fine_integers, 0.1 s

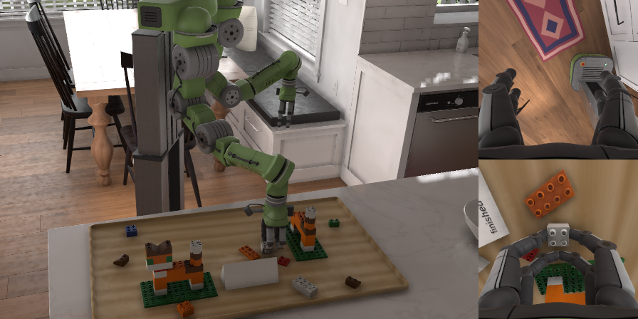R 390 -469 26, -1 0 -100, -33 94 0, 24, tips 19 -20 146, 18 21 146, -18 6 139, -18 -4 139. L 317 397 72, 0 0 -100, 0 -100 0, 126, tips 18 74 147, 18 -74 147, -18 -74 147, -18 74 147. Base. Camera 530 -1779 982, -17 87 -46, 98 20 3
39022,-46893,2642,5244,-30917,11,2450,1892,-1977,14554,1842,2073,14550,-1842,574,13932,-1842,-375,13894,31654,39662,7244,-31413,6,27,12610,1842,7401,14657,1842,-7409,14653,-1842,-7409,14653,-1842,7409,14653,0,0,0

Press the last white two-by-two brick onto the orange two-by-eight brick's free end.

39007,-46874,2715,5243,-30920,16,986,1789,1609,12559,1842,-2627,11552,-1842,-2241,12075,-1842,2506,12004,31649,39660,7243,-31404,6,16,12610,1842,7402,14656,1842,-7410,14652,-1842,-7410,14652,-1842,7410,14652,2,3,0
